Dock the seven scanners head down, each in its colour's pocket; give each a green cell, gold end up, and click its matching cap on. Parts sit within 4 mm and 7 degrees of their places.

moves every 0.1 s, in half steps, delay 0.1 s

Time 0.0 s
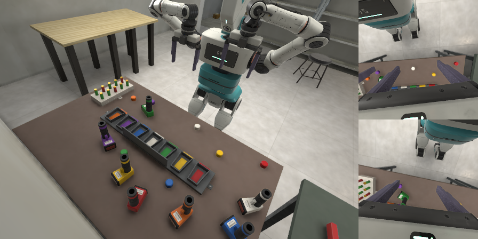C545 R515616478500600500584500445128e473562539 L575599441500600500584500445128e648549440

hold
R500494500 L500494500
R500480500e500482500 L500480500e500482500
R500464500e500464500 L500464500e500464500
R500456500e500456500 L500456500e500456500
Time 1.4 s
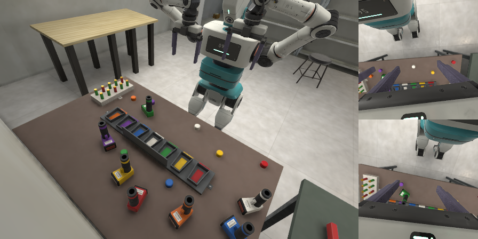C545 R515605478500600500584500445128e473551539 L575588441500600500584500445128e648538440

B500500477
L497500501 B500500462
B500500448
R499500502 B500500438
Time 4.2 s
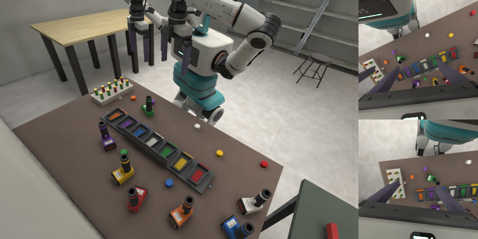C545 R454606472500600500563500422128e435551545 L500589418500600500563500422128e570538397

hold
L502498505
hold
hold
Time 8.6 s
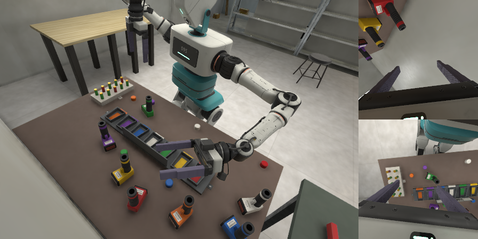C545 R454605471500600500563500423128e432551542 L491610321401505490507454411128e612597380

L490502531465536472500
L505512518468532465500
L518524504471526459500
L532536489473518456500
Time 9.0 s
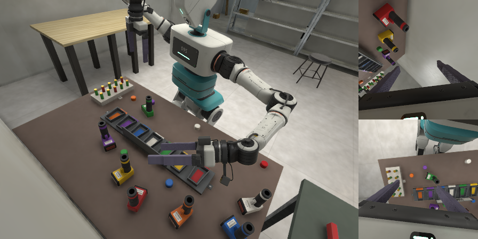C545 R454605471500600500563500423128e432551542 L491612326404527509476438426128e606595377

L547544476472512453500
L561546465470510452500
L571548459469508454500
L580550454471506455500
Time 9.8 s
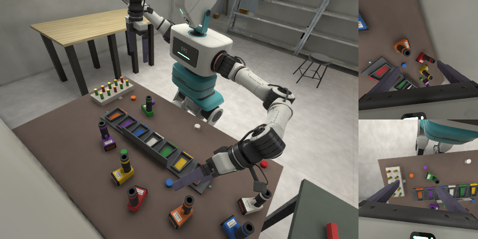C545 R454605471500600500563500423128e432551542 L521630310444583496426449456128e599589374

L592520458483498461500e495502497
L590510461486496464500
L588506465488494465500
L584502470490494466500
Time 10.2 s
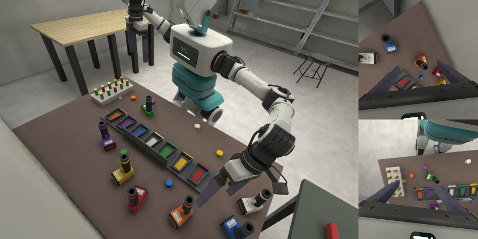C545 R454605471500600500563500423128e432551542 L541634301470594485415466460128e598589374

L578498476493494470500
L572494480493492472500e496504498
L568492484494492475500
L562492488495494478500
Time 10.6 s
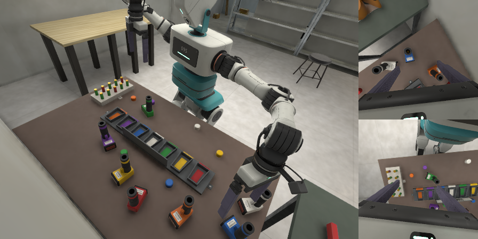C545 R454605471500600500563500423128e432551542 L558633296492597479411483457128e597588374

L554490489496494480500
L546490491497494483500
L538492494498494486500
L532494498499494488500
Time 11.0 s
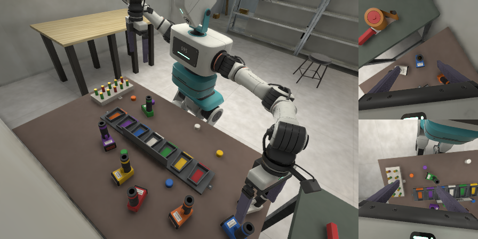C545 R454605471500600500563500423128e432551542 L571631294508597476412496452128e597588374

L525494499498496490500e497504496
L519494498499498493500
L510498498
hold
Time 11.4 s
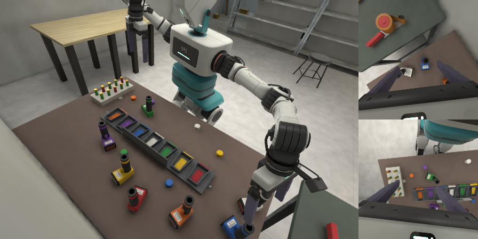C545 R454605471500600500563500423128e432551542 L575630293513596476413500451128e597588374

L500500500
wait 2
L485538477500498500460
L472574457501498498460
L471576459501500498460
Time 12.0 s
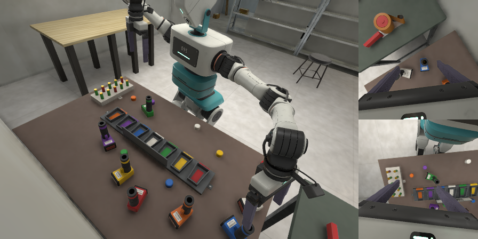C545 R454605471500600500563500423128e432551542 L573635290514596476413500450128e595589373

L482556473
L493528488497500501460
L498508495498500499468
L499500497500500500500
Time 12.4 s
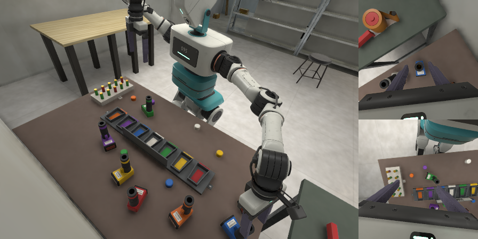C545 R454605471500600500563500423128e432551542 L570645285514596476413501450058e586591371

hold
hold
hold
L499536502
L497570501500502500500
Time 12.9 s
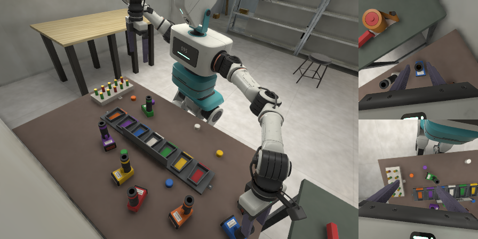C545 R454605471500600500563500423128e432551542 L569646285514596476413500450056e586592371

L500570500
L500546500
L500522500499500502500
hold
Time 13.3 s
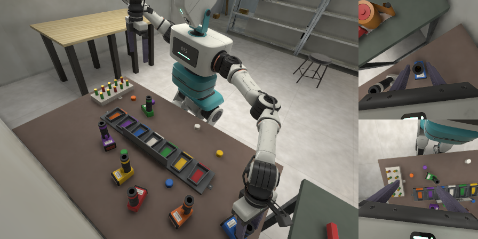C545 R454605471500600500563500423128e432551542 L569658285514596476413501451056e587596371

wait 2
L500500500500500500460
L500500500500500500460
L500500500500500500460
L500500500500500500460
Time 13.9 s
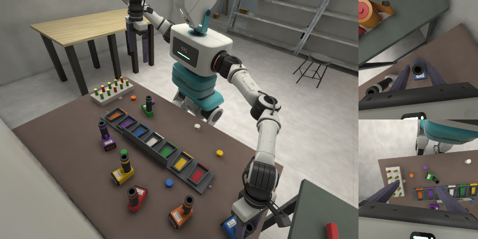C545 R454605471500600500563500423128e432551542 L569659285514596476413500451050e588596371

L500500500500500500467
hold
L500488500
L500468500
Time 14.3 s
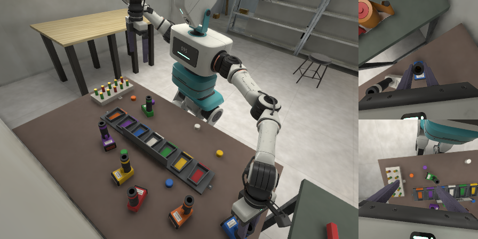C545 R454605471500600500563500423128e432551542 L569658285514596476413500451033e588596371

L491452518500504500500
L474448549500512500500
L465450572500518500500
L461450585502520501500
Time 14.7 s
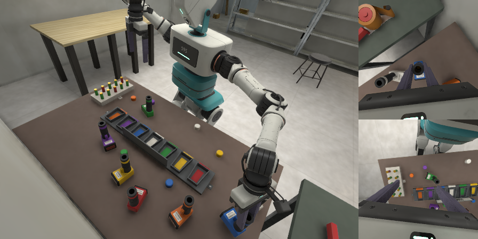C545 R454605471500600500563500423128e432551542 L566649292513596475410500456033e593594372

L456454590502522501500
L450464594502524501500
L448478597503522499500
L447490599503522499500
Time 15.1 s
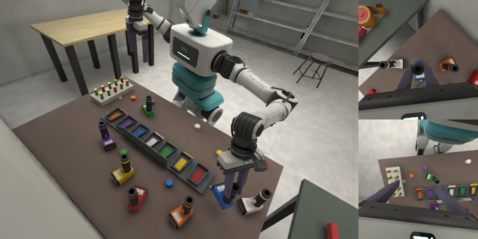C545 R454605471500600500563500423128e432551542 L556640311508596472404500472033e605594377

L447498601504522502500
L446500603504522502500
L444500602503522499500
L445500600503524499500
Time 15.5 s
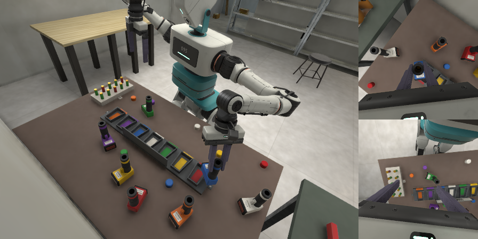C545 R454605471500600500563500423128e432551542 L544639333504596472401500488033e609594379

L443500599502524501500
Re501500498 L439500597502522501500e475488488
L429502590503522499500
L416500577503524499500
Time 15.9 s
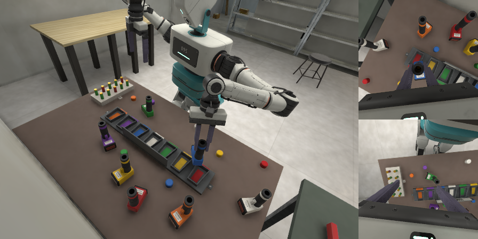C545 R454605471500600500563500423128e432551542 L532639354499596471400500505033e606593378

L407502568502524501500
L401500561502522501500
L400498556502522501500
L399498553502522501500e402484486
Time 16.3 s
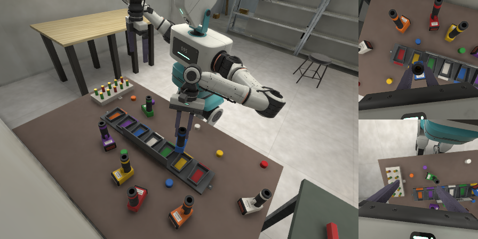C545 R454605471500600500563500423128e432551542 L508639370494596473403501524033e584590370

L400500554501522503500e405482494
L400500554501524503500
L400502554499524502500
L399506553500522500500
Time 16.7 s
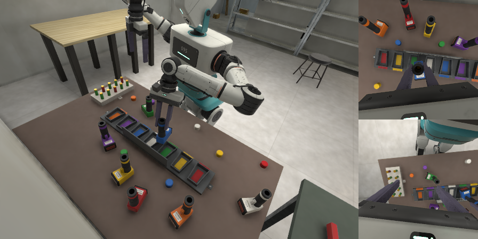C545 R454605471500600500563500423128e432551542 L486640382489596475409500541033e562587370

L399512551500522500500
L400518549501522503500
L407522546501522503500
L421520539499518502500
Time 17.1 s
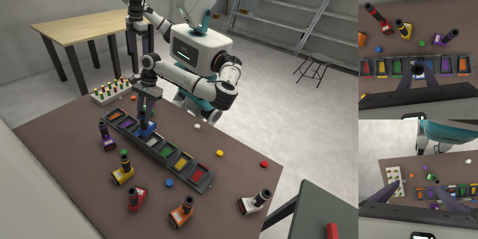C545 R454605471500600500563500423128e432551542 L465644393486596477417501555033e541588375

L439516528499514502500
L471508515
L492500503
L501498498
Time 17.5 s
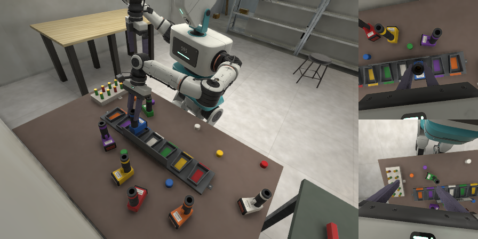C545 R454605471500600500563500423128e432551542 L457646397484596478420500560033e534589378

hold
hold
L500508500
L501516498502500501500
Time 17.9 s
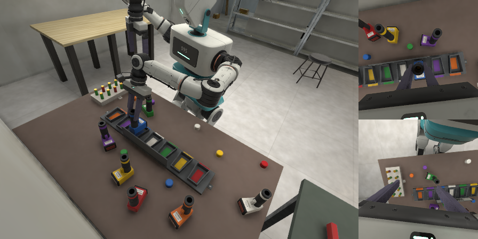C545 R454605471500600500563500423128e432551542 L457646396484596478420500560033e535589378

L501522498
L502524501e506504496
L501530503
L500532500
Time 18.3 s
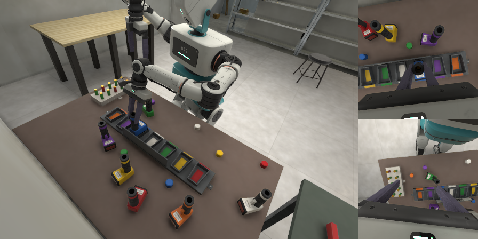C545 R454605471500600500563500423128e432551542 L457652396483596479420499560033e535591378

L500522500
L500506500
hold
hold
L500502500500500500523
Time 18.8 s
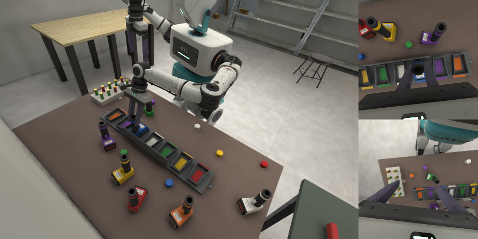C545 R454605471500600500563500423128e432551542 L457655396483596478420500560033e535593378

hold
hold
hold
hold
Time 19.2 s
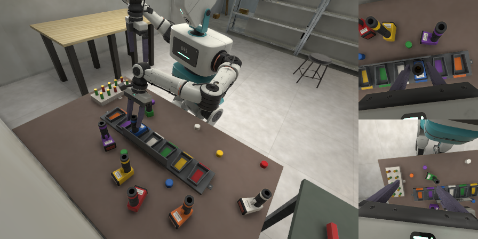C545 R454605471500600500563500423128e432551542 L457655396483596478420500560056e535593378

hold
L500474500
L500428500
L503412479
L508434442497498501500
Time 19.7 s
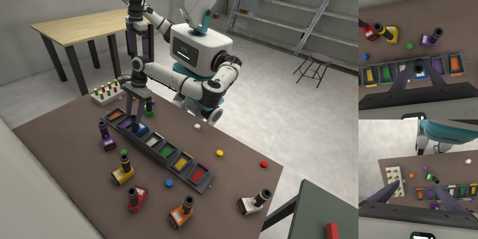C545 R454605471500600500563500423128e432551542 L457645396483596478420499560056e535589378

L513462409495496502500
L516476394496496503500
L518484391496498505500
L518494389494498504500
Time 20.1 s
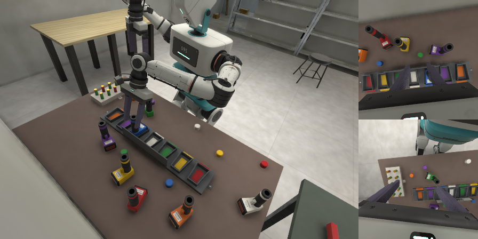C545 R454605471500600500563500423128e432551542 L460637376482595476419499558056e542586375

L518500389494496504500
L517500388494496504500
L517500388494496504500
L517500388495496502500
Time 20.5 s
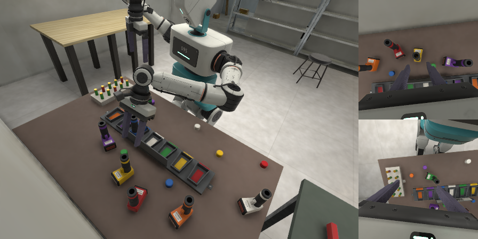C545 R454605471500600500563500423128e432551542 L464637351480594471418500557056e550587372

L517502388495496502500
L518504391494496504500
L517514392494496504500
L516528394494496504500
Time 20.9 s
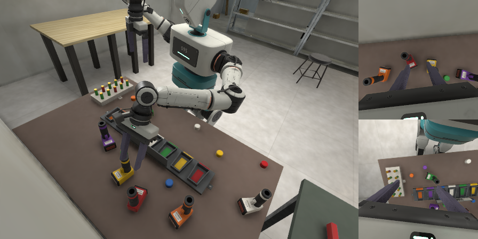C545 R454605471500600500563500423128e432551542 L468638324479592468416500554056e552589372

L512536410494498504500
L508534437
L504522464496498503500
L500510487
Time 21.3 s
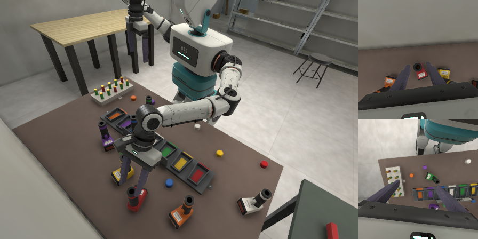C545 R454605471500600500563500423128e432551542 L471645309478591465415500553056e549592372

hold
hold
hold
hold
L500536500
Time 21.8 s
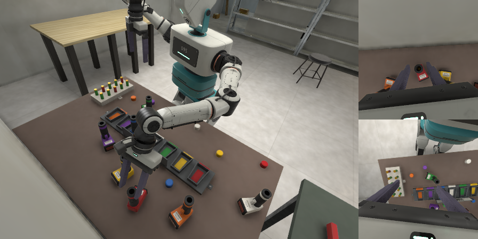C545 R454605471500600500563500423128e432551542 L471645309478591464415500552056e549593372

L501568498
L501568498
L500546500
L499522502
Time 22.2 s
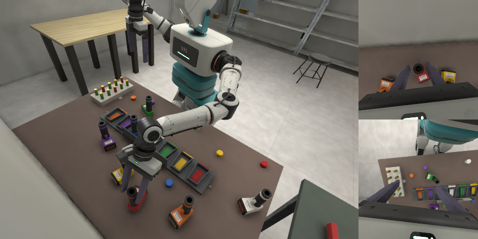C545 R454605471500600500563500423128e432551542 L471656309478591464415500552056e550597372

L500508500
hold
hold
R500500500500500500460 L500500500498500499460
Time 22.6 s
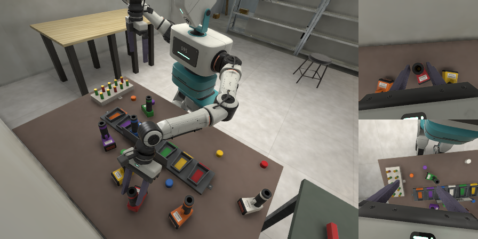C545 R454605471500600500563500423128e432551542 L471659309478591464415500552056e550599372

R500500500500500500460 L500500500498500499460
R500500500500500500460 L500498500500500500460
R500500500500500500460
R500500500500500500462 L500500500500500500460
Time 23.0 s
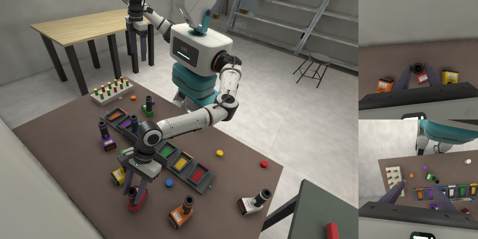C545 R454605471500600500563500423076e432551542 L471659309478591464415500552032e550599372

L500500500500500500490
L500500500500500500490
L500500500500500500490
R501502498501502498500 L500496500
R509510486505512494500 L500480500
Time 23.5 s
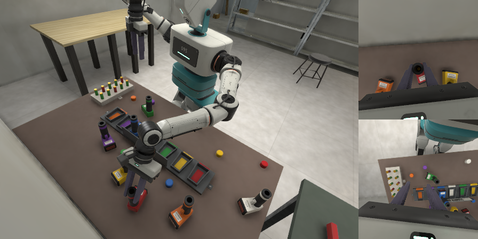C545 R454605471500600500563500423056e432551542 L471659309478591464415500552032e550599372

R518520473511522487500 L504460502
R523528467511528481500 L518462509501504498500
R525534468511530478500 L538474518501506498500
R522540468510530480500 L556476527500510500500e580486486
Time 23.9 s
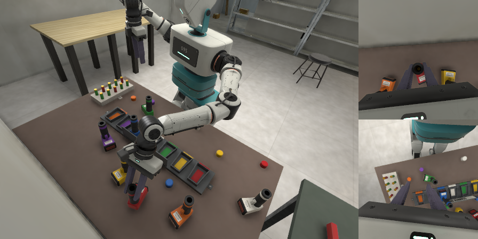C545 R458610465512599507549500413056e431553532 L473652310478591464416501554032e556596370

R521544470510530480500 L572472535500512500500
R522546473508530479500 L579470539502514501500
R520546472504530478500e486526487 L578470540502514501500
R518546471504530478500 L578470540503514499500
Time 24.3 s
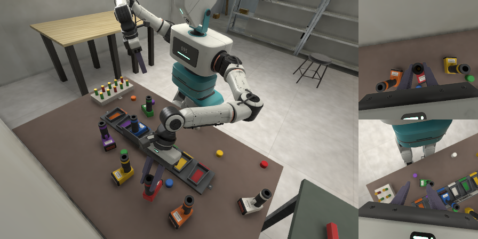C545 R462619460527596509531501405056e429557527 L487647317475590465420501560032e573594369

R518546471504530478500 L578470540503514499500
R519546469502530479500 L579476539501514498500
R520544468500532478500 L581484539501514498500
R520544468498530477500 L581494539503514499500
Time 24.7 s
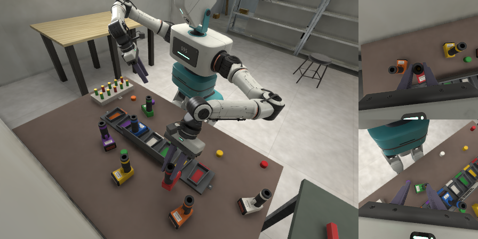C545 R466629453544590504508501400056e425564525 L504641325472591468427501568032e593594372

R518544467498530477500 L581506539503514499500
R518544467497530479500e485538508 L581518539500514500500
R516544468496530480500e488534512 L577522538500512500500
R512534475495524482500 L561520530503510499500
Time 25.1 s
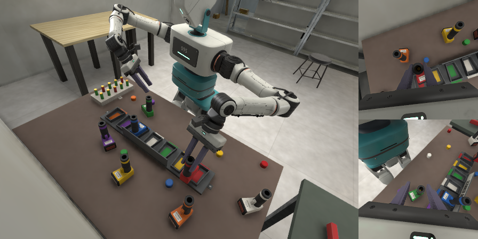C545 R471639446559581491485500401056e422573525 L522642334469590471434501575032e611595380

R509522482497516488500 L541514520503508499500
R503512490498508495500 L520506510
L507502504
hold
